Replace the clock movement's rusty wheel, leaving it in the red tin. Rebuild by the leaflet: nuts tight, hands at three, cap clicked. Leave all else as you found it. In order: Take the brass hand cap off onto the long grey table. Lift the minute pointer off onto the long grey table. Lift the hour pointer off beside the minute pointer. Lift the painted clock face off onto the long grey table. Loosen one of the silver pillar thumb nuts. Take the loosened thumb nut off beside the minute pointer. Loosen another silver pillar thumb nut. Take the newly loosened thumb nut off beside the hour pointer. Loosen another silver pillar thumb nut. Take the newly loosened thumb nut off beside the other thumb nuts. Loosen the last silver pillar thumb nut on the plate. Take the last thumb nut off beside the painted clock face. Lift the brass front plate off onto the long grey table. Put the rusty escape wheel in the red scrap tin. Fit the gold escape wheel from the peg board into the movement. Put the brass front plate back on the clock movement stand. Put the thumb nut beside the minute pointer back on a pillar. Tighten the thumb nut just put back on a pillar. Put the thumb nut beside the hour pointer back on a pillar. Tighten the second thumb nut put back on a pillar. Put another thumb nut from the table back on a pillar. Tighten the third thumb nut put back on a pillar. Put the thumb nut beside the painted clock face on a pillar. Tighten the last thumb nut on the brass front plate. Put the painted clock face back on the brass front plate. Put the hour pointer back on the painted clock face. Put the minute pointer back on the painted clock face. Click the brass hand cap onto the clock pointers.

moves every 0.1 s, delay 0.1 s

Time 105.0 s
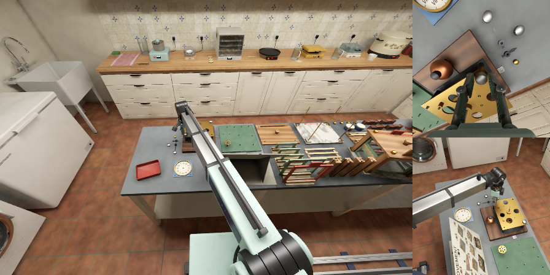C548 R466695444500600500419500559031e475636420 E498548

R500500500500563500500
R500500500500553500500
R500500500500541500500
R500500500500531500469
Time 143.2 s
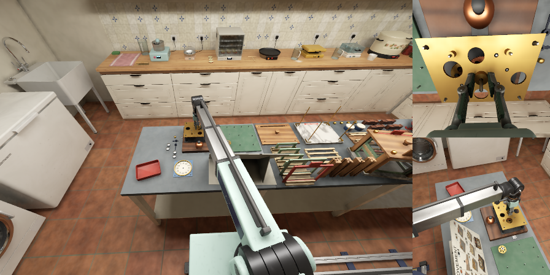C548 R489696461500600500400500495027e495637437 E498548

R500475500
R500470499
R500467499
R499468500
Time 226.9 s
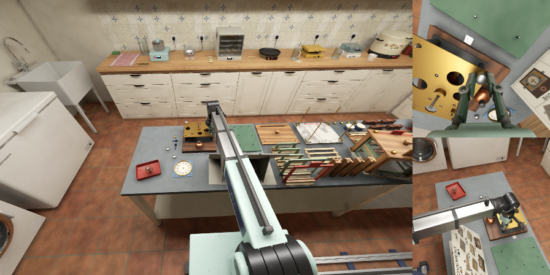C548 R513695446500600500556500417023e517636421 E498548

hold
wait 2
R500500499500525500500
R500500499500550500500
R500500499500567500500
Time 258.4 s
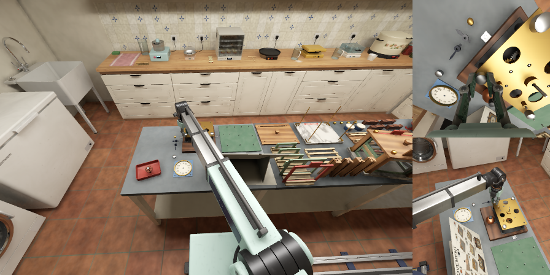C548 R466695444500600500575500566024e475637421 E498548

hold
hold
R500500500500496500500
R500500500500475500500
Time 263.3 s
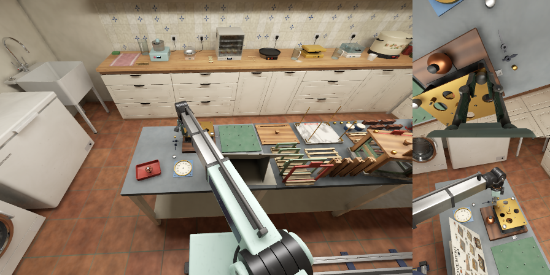C548 R465695444500600500415500553023e475637421 E498548

R500500500500565500500
R500500500500561500500
R500500500500555500500
R500500500500548500500
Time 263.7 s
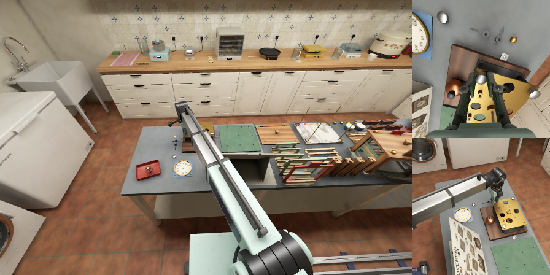C548 R465695444500600500468500595023e475637421 E498548

R500500500500543500500
R500500500500537500500
R500500500500531500500
R500500500500521500500
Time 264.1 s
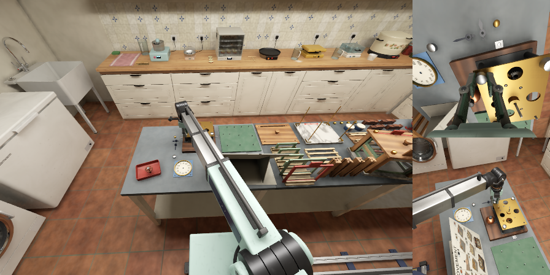C548 R465696444500600500526500597023e475637421 E498548

hold
hold
hold
hold
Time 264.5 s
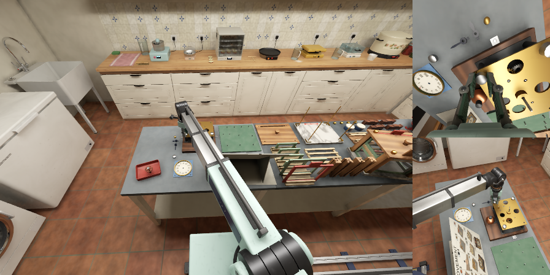C548 R465696444500600500538500592023e475637421 E498548

R500500500500501500514
hold
hold
hold
hold
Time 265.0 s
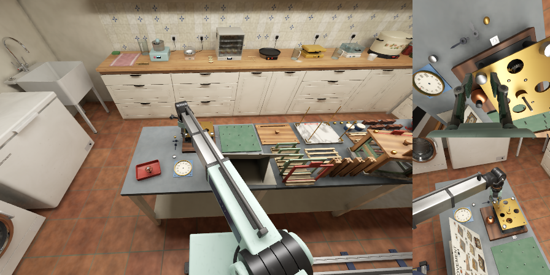C548 R465696444500600500539500592037e475637421 E498548

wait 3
R500490499
R500480499500497500500
R497477494500483500500
R493481486500468500500
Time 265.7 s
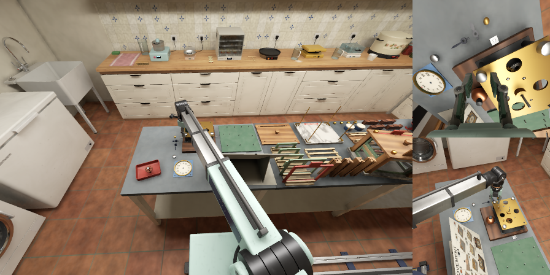C548 R465691443500600500537500593037e475632420 E498548

R483488472500456500500
R475492458500450500500
R469498448500446500500
R469504445500442500500
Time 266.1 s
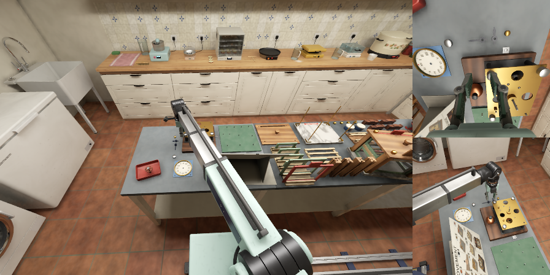C548 R459687433500600500484500599037e469629408 E498548

R471514450500437500500
R475524457500433500500
R481536468500432500500
R487544478500434500500
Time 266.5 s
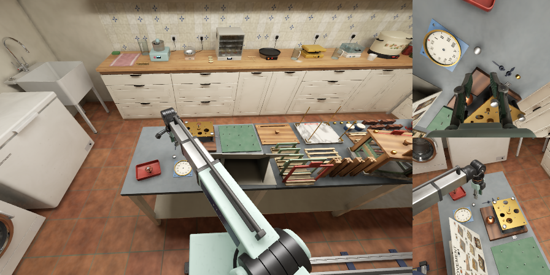C548 R449693416500600500419500559037e461636393 E498548

R493543487499446500500
R496535494499460500500
R498521498500478500500
R499509499500490500500
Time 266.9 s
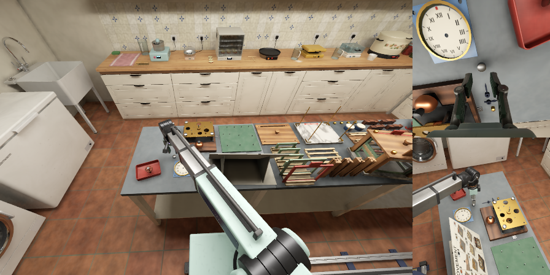C548 R446707411500600500400500500037e460647390 E498548

hold
hold
hold
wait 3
R500509501
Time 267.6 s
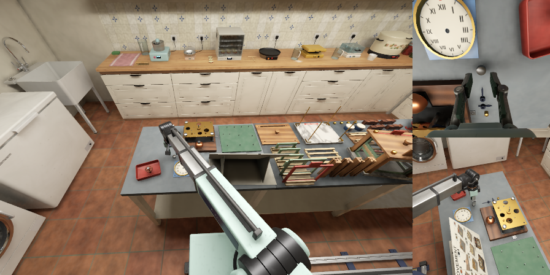C548 R446708411500600500400500496037e459647390 E498548

R501518501
R501524501
R500523500
R500517500
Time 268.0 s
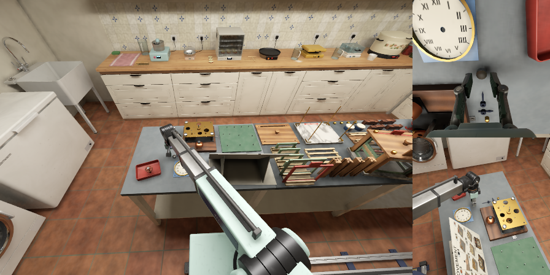C548 R447715411500600500400500496037e460653390 E498548

R500510500
R500504500
hold
R500500500500500500463
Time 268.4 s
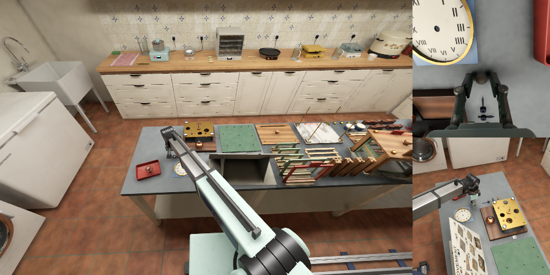C548 R447718411500600500400500496037e459656390 E498548

R500500500
hold
hold
hold
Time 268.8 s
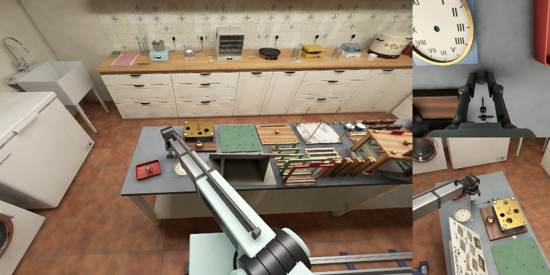C548 R447718411500600500400500496024e459656390 E498548

hold
R500488500500499500500
R500475500500495500500
R500456500500483500500
R501443500500469500500
